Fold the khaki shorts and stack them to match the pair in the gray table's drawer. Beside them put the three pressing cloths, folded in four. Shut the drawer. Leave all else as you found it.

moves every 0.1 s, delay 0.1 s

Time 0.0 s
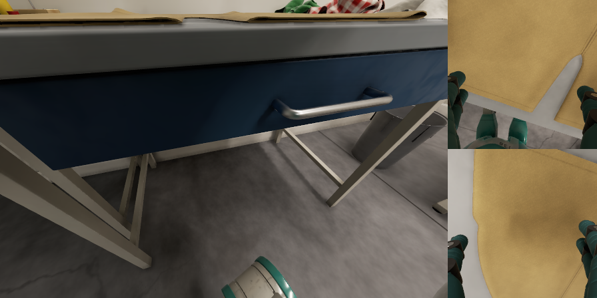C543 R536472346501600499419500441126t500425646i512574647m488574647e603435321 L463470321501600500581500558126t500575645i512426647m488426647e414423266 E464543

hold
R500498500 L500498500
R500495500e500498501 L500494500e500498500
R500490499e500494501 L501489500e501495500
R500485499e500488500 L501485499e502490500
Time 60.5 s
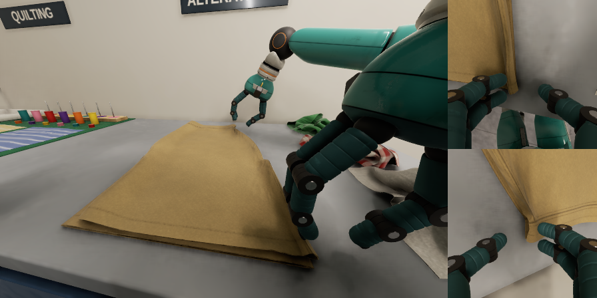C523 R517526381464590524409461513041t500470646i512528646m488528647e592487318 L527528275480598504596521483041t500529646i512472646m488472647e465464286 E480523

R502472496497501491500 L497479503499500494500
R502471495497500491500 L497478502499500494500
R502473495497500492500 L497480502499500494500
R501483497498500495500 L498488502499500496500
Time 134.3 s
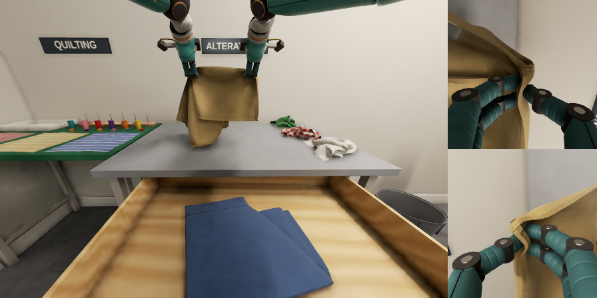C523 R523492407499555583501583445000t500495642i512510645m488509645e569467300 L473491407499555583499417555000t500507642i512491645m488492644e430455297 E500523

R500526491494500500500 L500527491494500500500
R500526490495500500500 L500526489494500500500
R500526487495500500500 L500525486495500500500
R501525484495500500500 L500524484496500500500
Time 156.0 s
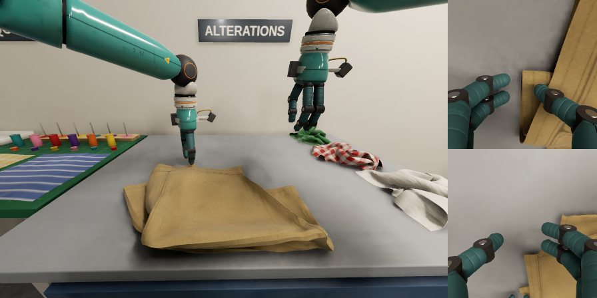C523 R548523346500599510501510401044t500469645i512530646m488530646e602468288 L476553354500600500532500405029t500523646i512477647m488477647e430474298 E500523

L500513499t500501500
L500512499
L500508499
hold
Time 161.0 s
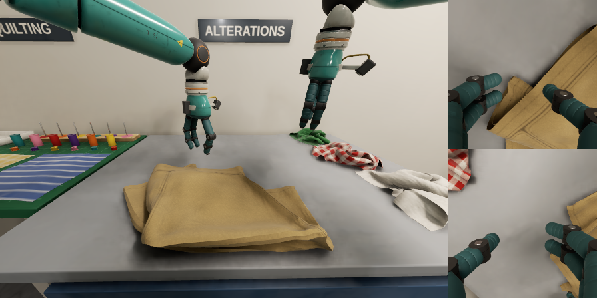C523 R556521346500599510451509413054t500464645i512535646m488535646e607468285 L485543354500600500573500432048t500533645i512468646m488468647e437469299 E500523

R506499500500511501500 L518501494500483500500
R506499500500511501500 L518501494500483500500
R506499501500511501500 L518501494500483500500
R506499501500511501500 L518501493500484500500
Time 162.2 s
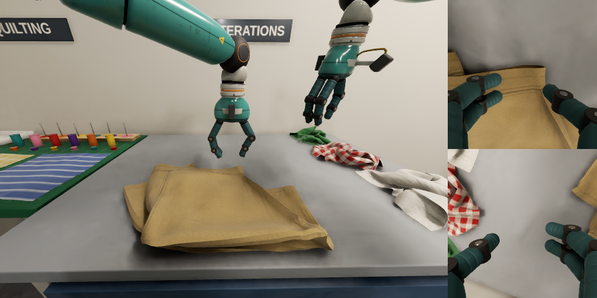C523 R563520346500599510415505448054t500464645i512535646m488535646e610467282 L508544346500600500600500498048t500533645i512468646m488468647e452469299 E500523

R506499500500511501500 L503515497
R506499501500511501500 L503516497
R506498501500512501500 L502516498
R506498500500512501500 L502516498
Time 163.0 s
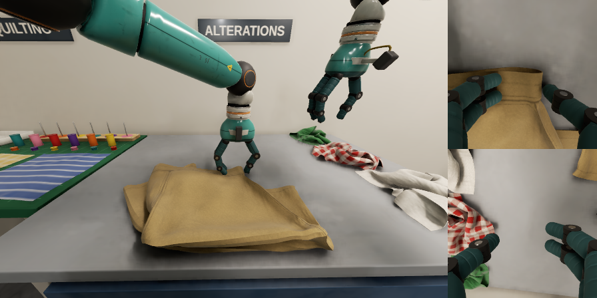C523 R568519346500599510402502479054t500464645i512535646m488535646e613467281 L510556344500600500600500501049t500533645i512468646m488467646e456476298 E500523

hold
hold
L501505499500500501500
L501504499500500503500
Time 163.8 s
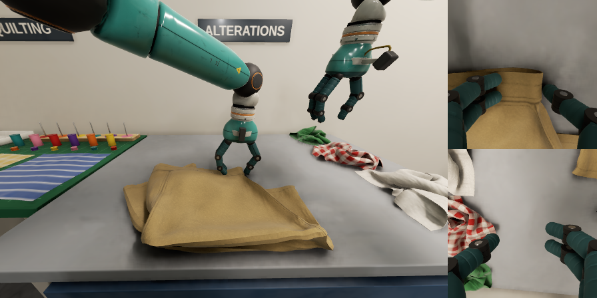C523 R568519346500599510402502479054t500464645i512535646m488535646e613467281 L510557344492600500600508501047t500532645i512468646m488468646e462477296 E500523

Lt500484496i500512498m500512498
Lt500490498i500508499m500510499
hold
Lt500500501
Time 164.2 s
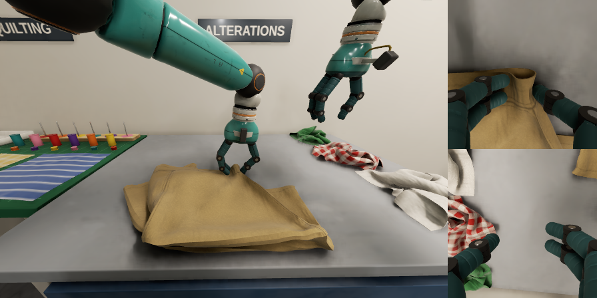C523 R568519346500599510402502479054t500464645i512535646m488535646e613467280 L510557344491600500600509501024t500518642i512479645m488477645e462477296 E500523

Li500500501
Lt500504502i500498501m500499501
L500501500t500507502i500495501m500496501
Lt500508502i500494501
Lt500507501m500496501
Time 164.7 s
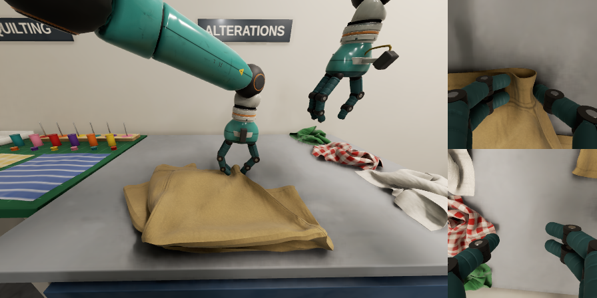C523 R568518346500599510402502479054t500464645i512535646m488535646e613467280 L510557344492600500600508501030t500523644i512476646m488476645e462477296 E500523

Lt500507502m500496502
Lt500500501i500501500m500499501
Lt500495499i500505499m500504499
Lt500490497i500508498m500507498
Lt500490497i500508498m500508498
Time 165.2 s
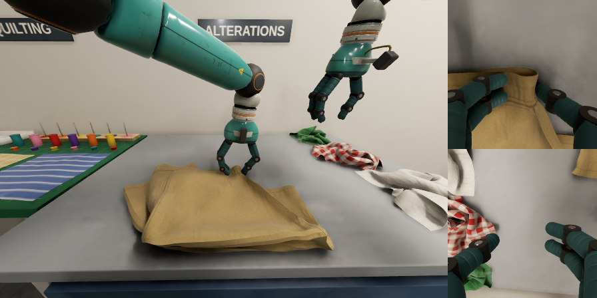C523 R568519346500599510402502479054t500464645i512535646m488535646e613467280 L510557344492600500600508501029t500522644i512476646m488476646e461477296 E500523

Lt500489497i500509498m500509498
Lt500494499i500506499
Lt500494499i500506499m500507499
Lt500498500i500503500m500503500
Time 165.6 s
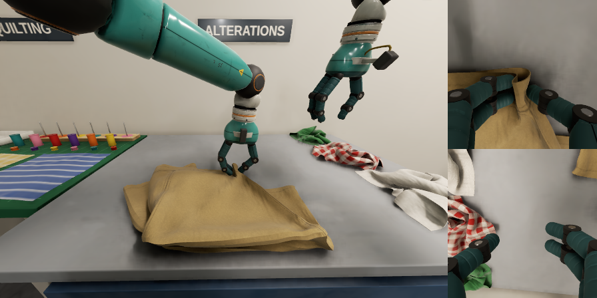C523 R568518346500599510402502479054t500464645i512535646m488535646e613467280 L510557344492600500600508501009t500511642i512485644m488485644e461477296 E500523

L500501500m500503501
Lt500501501i500500501m500501501
Lt500498500i500503500m500503500
hold
Lt500493498i500507498m500507498
Lt500493498m500507498
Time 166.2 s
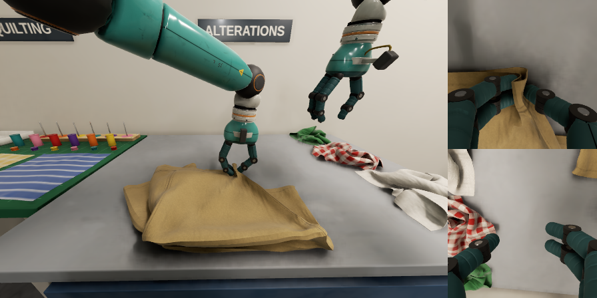C523 R568519346500599510402502479054t500464645i512535646m488535646e613467280 L510557344492600500600508501004t500509642i512488644m488487645e461477296 E500523

Lt500488495i500510496m500511496
Li500510497
Lt500485492i500514495m500515494
Lt500484491i500515494m500516494
Lt500483490i500516493
Lt500483491m500516493
hold
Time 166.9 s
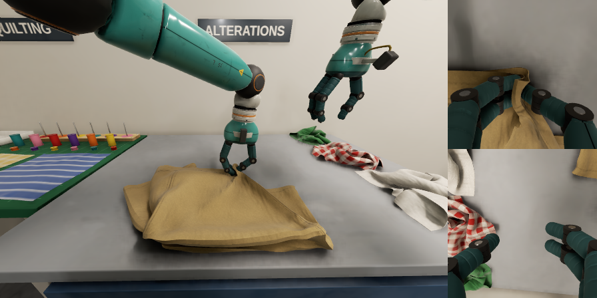C523 R568519346500599510402502479054t500464645i512535646m488535646e613467280 L510557344492600500600508501000t500505641i512491645m488491644e461477296 E500523

hold
R497500500 L497492499500500498500i500516493
R494500500 L494483499500500497500
R493500500 L492479500500500496500t500483490m500516493
R493500500 L492478499500500496500i500517492
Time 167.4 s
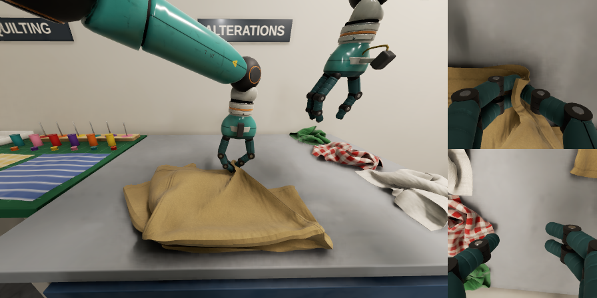C523 R566519346499599510402502479054t500464645i512535646m488535646e612467281 L508552343496600500600504501000t500505641i512491645m488491644e455473298 E500523

R494500500 L489478499500500497500
R493500500 L486478499500500497500
R493500500 L482477498500500497500
R492500500 L477476498499500497500t500482490
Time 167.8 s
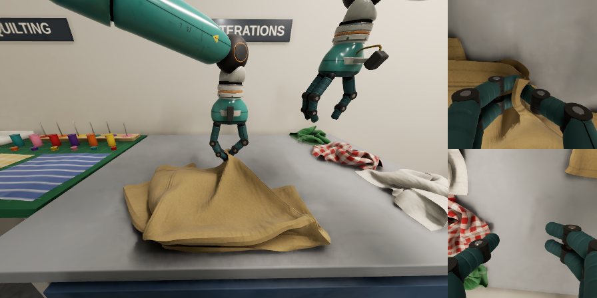C523 R563518346499599510402502479054t500464645i512535646m488535646e610467282 L502542343500600501600500501000t500505641i512491645m488491645e443465299 E500523

R489501499 L472476498499500497500
R486502499 L470476498499500497500
R480504499499501500500 L468475498500500497500m500516492
R475505499e486500510 L468475498500500498500
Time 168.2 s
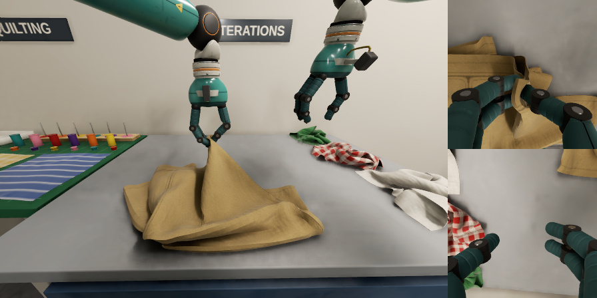C523 R557519346500600510402502479054t500464645i512535646m488535646e607468285 L490531342505600501600495501000t500505642i512491645m488491645e427459297 E500523

R471506498 L468476498499500498500
R468506498499501500500 L468477497499500497500
R466507498 L467480498500500497500
R466507498499501500500 L467483499500500497500
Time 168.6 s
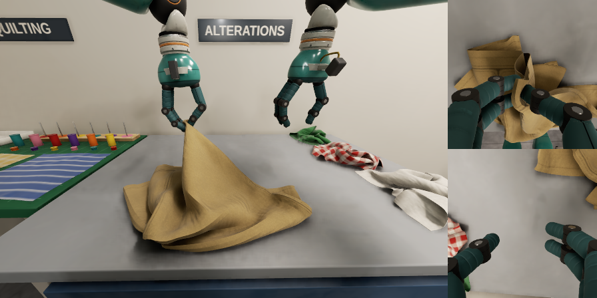C523 R543522345500600509402502481054t500464645i512535646m488535646e599469290 L476521341509600501600491501000t500505642i512491645m488491645e413454293 E500523

R466508497 L466490499499500496500e471495486
R466507498 L465496499499500495500e470497484
R466507498499501500500 L465501499500500494500
R466507498 L465504500500500494500
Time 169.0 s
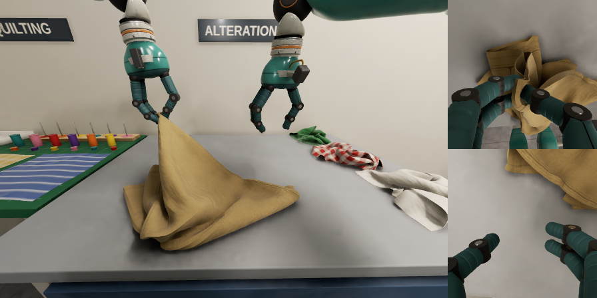C523 R529525344500600507402502482054t500464645i512535646m488535646e588472295 L461518341516599500599484501000t500505642i512491645m488491645e400453286 E500523

R465507498 L464505500499500494500m500517492
R466507498499501500500 L464505500499500493500
R466507498 L464506500500500493500i500517492
R466507497 L464506500500500494500
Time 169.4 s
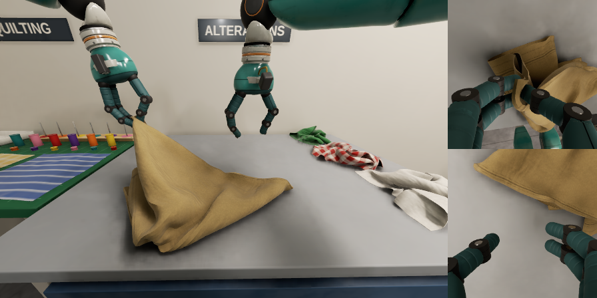C523 R513528343501600506401502483054t500464645i512535646m488535646e575474298 L445520341526596500596474501000t500505642i512491645m488491645e389456278 E500523

R466508497500501501500 L464506500500500494500
R468507498499501501500e472500503 L466505500500500494500
R480504499 L479503500500500496500
L493501500
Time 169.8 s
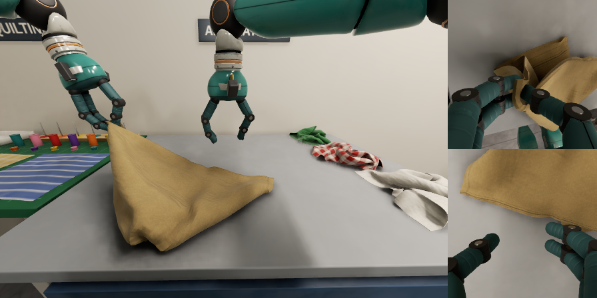C523 R501531342500600505401501484054t500464645i512535646m488535646e564475300 L432523341534594500594466501000t500505642i512491645m488492645e383458272 E500523

hold
hold
hold
hold
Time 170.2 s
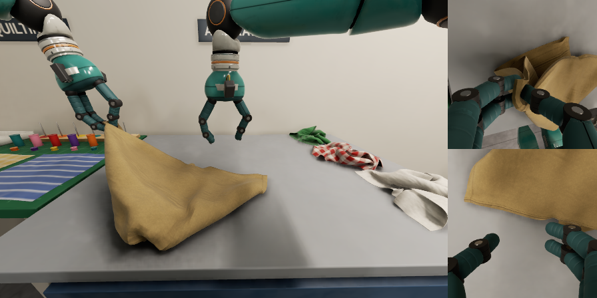C523 R501531342500600505401501484054t500464645i512535646m488535646e564475300 L432523341534594500594466501000t500505642i512491645m488492645e382458272 E500523

hold
hold
L500499499
hold
hold
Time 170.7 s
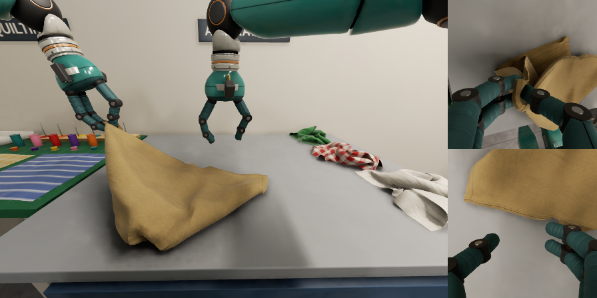C523 R501531342500600505401501484054t500464645i512535646m488535646e564475300 L432522340534594500594466501000t500505642i512491645m488492645e382458272 E500523

hold
hold
R487505507503497501500 L498500496500500499500
R475509515505495502500 L495500491
R469511517506494503500 L493500489500500498500
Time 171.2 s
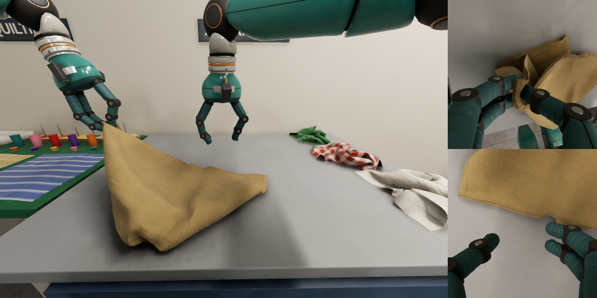C523 R496533345498600508402500480054t500464645i512535646m488535646e559476300 L431522338535594500594465501000t500505642i512491645m488492645e380458270 E500523

R469510517507493503500 L493500489500500498500
R470511517507493503500 L494501489500500498500
R471511517506494504500 L495500490500500498500
R472511516506494504500 L494500490500500498500
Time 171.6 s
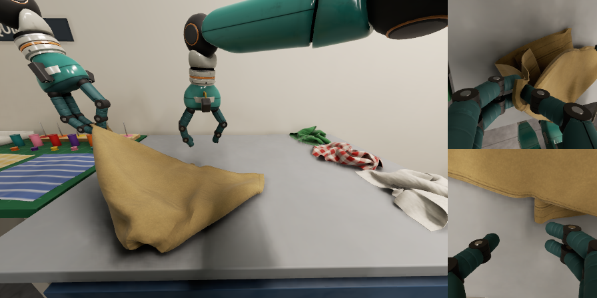C523 R481539354491598517405497469054t500464645i512535646m488535646e547478298 L428522333538593501593462501000t500505642i512491645m488492645e377458265 E500523

R474512515506494503500 L495500490
R481515509 L496500493
R489517503502499501500
R493519499
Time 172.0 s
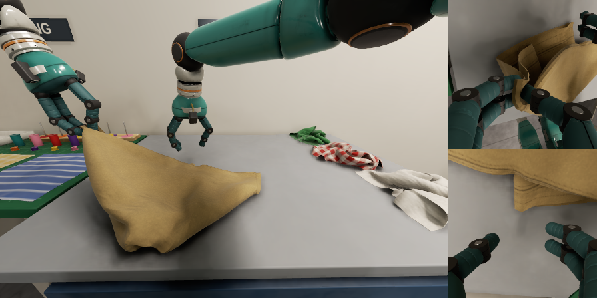C523 R474544357488597521406496465054t500464645i512535646m488535646e537481295 L427523331539592501592461501000t500505642i512491645m488492645e375457262 E500523

R494520498
R495519497
R496518496500500499500
R499513493497500499500
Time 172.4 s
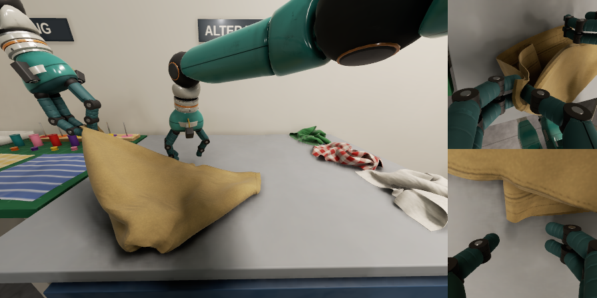C523 R472553356488597522406496465054t500464645i512535646m488535646e533485293 L427523331538592500592462501000t500505642i512491645m488492645e375457262 E500523

R502508489495500499500
R503505488495500498500
R504505488495500498500
R502505491495500498500
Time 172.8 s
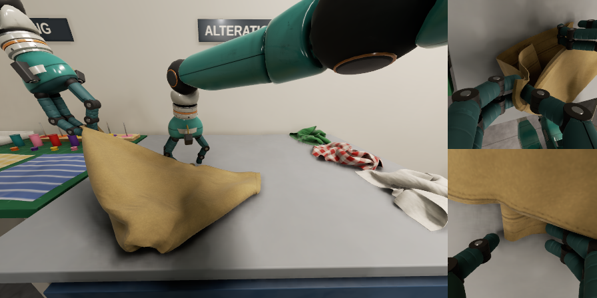C523 R473556351490598514406496465054t500464645i512535646m488535646e533487293 L427522331538592501592462501000t500505642i512491645m488492645e375457262 E500523

R501506495495500498500
R500505498496500499500
R501505499497500499500
R500503499i500500501
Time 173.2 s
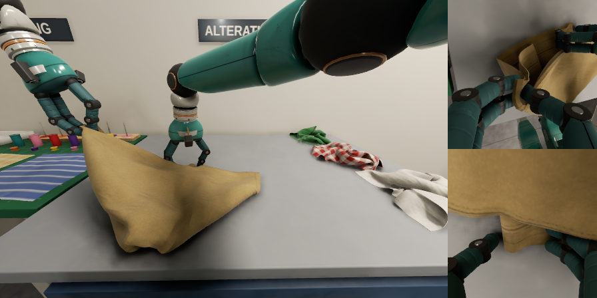C523 R473558349492599508406496465054t500464645i512535646m488535646e529487291 L427523331538592501592462501000t500505642i512491645m488492645e375457262 E500523

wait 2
Rt500502500i500499500m500499500
Rt500507499i500496500m500495500
Rt500502500i500499500m500499500
Rt500509498i500492499m500493499
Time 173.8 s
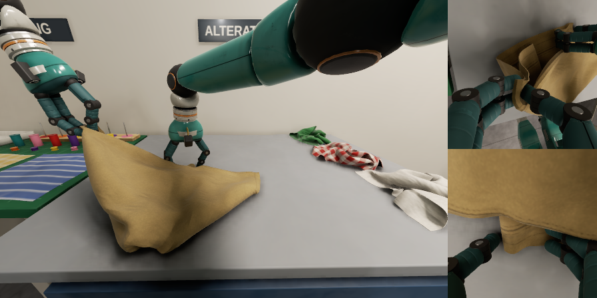C523 R473558349492599508406495466049t500467645i512534646m488533646e528487291 L427523331538592500592462501000t500505642i512491645m488492645e375457262 E500523

Rt500500501i500497500m500499500
Rt500503500m500497500
R501502500t500506499i500495500m500495500
hold
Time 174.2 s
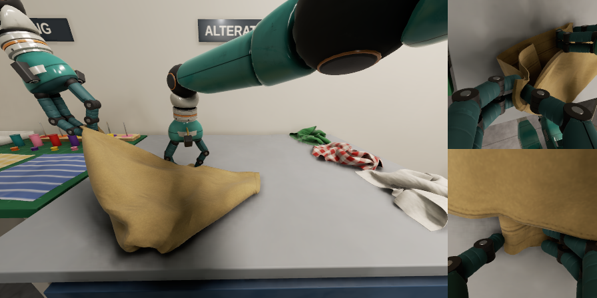C523 R473558349492599508406495466043t500470645i512531646m488530646e528487291 L427523331538592500592462501000t500505642i512491645m488492645e375457262 E500523

Rt500509498i500492499m500493499
R501502500t500505500i500494500
Rt500504500i500493500m500496500
R501502500
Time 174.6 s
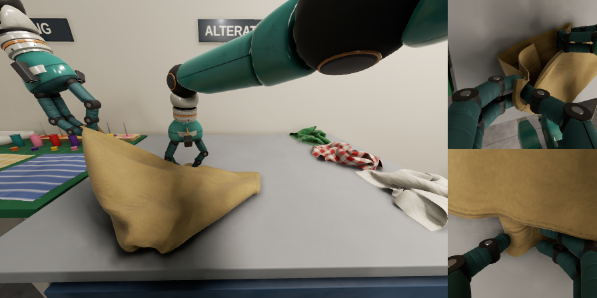C523 R473558349492599508406495466029t500479644i512527646m488523645e528487291 L427523331538592500592462501000t500505642i512491645m488492645e375457262 E500523

Rt500501500
hold
Ri500496500m500499500
Rt500504499i500494499m500497499
Rt500506499i500492499m500495499
Rt500512496i500488497m500491497
R501502500t500516494i500484496m500487496
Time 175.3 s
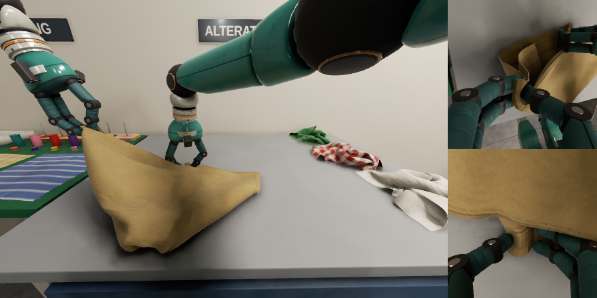C523 R473558349492599508406495466020t500484643i512522645m488518645e528487291 L427523331538592500592462501000t500505642i512491645m488492645e375457262 E500523

Rt500515494i500485496m500488496
Rt500508497i500490498m500492498
R501501500t500502500i500496500m500497500
Rt500501501m500498501
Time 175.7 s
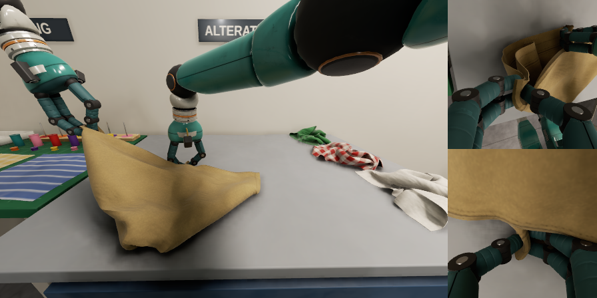C523 R473558349493599508406496465003t500492641i512513644m488511643e529487291 L427522331538592501592462501000t500505642i512491645m488492645e375457262 E500523

Rt500500502i500498501m500499501
Rt500501500m500498500
Rt500503499i500496499m500496499
Rt500505499i500495499m500495499
Rt500508497i500492498m500493498
Rt500511495i500490497m500490496
Rt500518490i500483494m500484493
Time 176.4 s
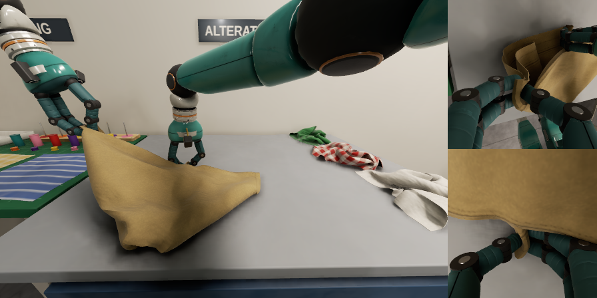C523 R473558348493599508406496465001t500493642i512511645m488510645e529487291 L427523331538592501592462501000t500505642i512491645m488492645e375457262 E500523

Rt500519489i500483493m500483492
Ri500483493
Rt500519489
R501502500
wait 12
R505492500502500500500 L503497501500500501500
R511483500504500501500e535494514 L507494502500500502500
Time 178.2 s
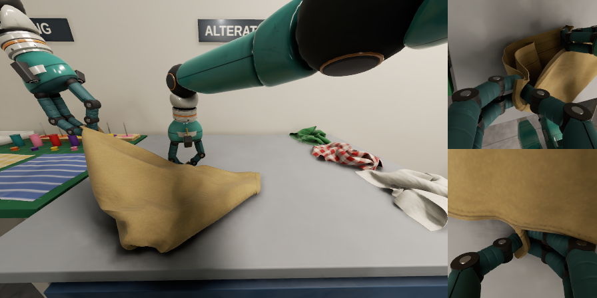C523 R474557348493599509406496465000t500493642i512511645m488510645e532487292 L427522331538592501592462501000t500505642i512491645m488492645e375457263 E500523

R514478500505500502500 L509492502500500503500
R513477499505500502500 L508492501500500504500
R512477498504500502500m500482492 L507493501500500503500
R513477499504500501500 L507493501500500503500
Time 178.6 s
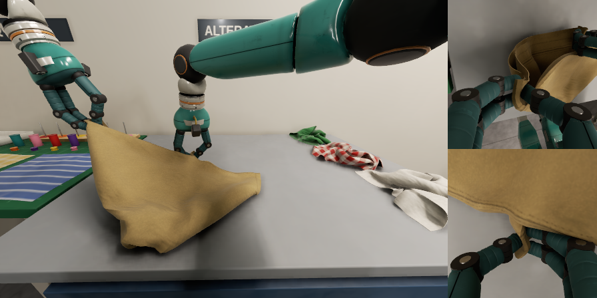C523 R480546348490598517406496465000t500493642i512510645m488510645e547483297 L431518332533594501594467501000t500505642i512491645m488492645e377455265 E500523

R515476499504501501500 L509491501501500504500e505493505
R517474497504502501500 L510489501502500504500e505490504
R521472495504503501500 L511487501504499505500
R524469493504505501500 L513485500506499505500
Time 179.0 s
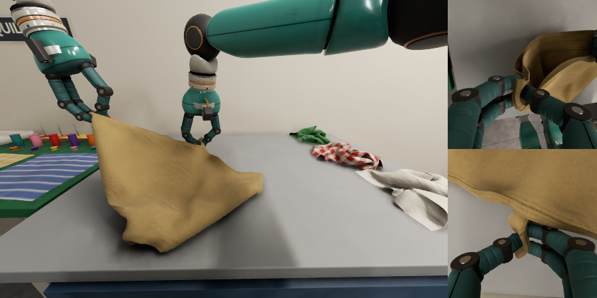C523 R487535347489597523405497468000t500493642i512510645m488510645e560479299 L435514332527596504596473501000t500505642i512491645m488492645e379452266 E500523

R527467491503506500500e532481500 L514483500507499506500
R529466489503507500500i500484493e531479498 L514482500508499506500
R531465489503508500500 L515481499508499506500
R531465489503508499500 L515481499508499506500
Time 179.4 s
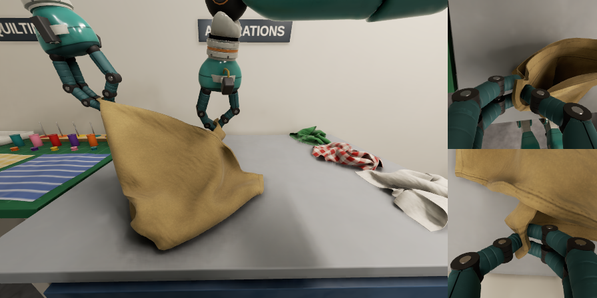C523 R499521343491595530402498478000t500493642i512510645m488510645e574471298 L441507332518597516598482499000t500505642i512491645m488492645e380447267 E500523

R531466489502507499500 L515482499508499507500
R530465489502507500500 L515481499509499507500
R530465489503508500500 L515481499509499506500
R530465489503508499500 L515480499508499506500
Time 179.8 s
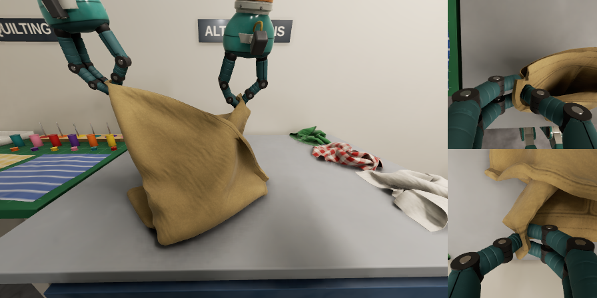C523 R513505338495593535401499489000t500493642i512510645m488510645e586463295 L447498332508595529600492499000t500505642i512491645m488492645e383443268 E500523

R527465488503507499500 L513480497508499506500
R523466488504505500500 L511478496508499505500
R517467487505504500500 L508475493508499503500
R511467486506503500500e510479492 L505473490508499502500
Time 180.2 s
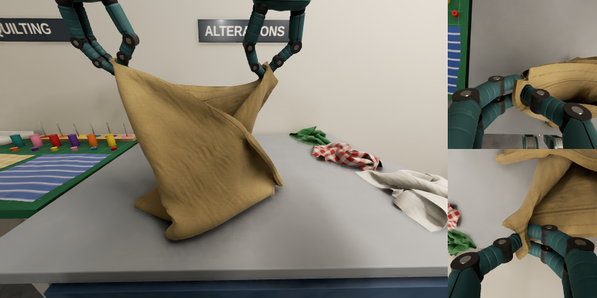C523 R523490333499591542400500498000t500493642i512510645m488510645e594456291 L452489331501591541600499501000t500505642i512491645m488491645e386439269 E500523

R506468485506502500500 L502471488507500501500e498487490
R504469485506501499500 L501470487507500501500
R502468485507500499500e503479493 L501469486507500500500
R501469484507500500500e504474490 L501470486507500500500i500517492
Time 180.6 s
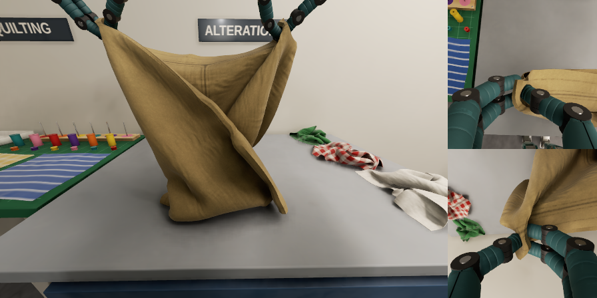C523 R525476327500586551400500499000t500493642i512510645m488510645e597446288 L453475325500586551600500501000t500505642i512491645m488491645e385433265 E500523

R501469484507500500500e503473489 L501469486507500500500
R501469484507500500500e504473488 L501469486507500500500
R501469485507500500500e503472486 L501469486507500500500t500482489e500494494
R501469485507500500500e502476487 L500468486507500500500e498490489
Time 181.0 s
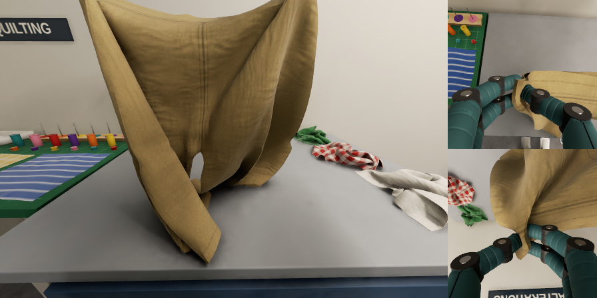C523 R526462320499580560400500499000t500493642i512510645m488510645e598434282 L453461319500580560600500501000t500505642i512491645m488491645e384430260 E500523

R501469484507500500500e501479488 L500470486507500500500
R501468484507500500500e502475484 L501468486507500500500
R501469485507500500500e500476484 L501469486507500500500
R501469485507500500500e501477483 L500469486507500500500
